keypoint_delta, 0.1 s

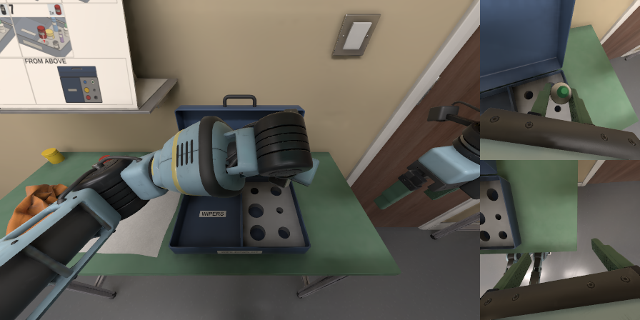R 330 268 174, -3 100 8, 98 1 18, 110. L 118 303 272, 30 80 51, 86 0 -51, 32. Base. Head 0 44. Camera 460, 0 69 72, 100 0 0

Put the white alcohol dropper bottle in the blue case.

R500500500 L499540523495500503505500497 B500500500
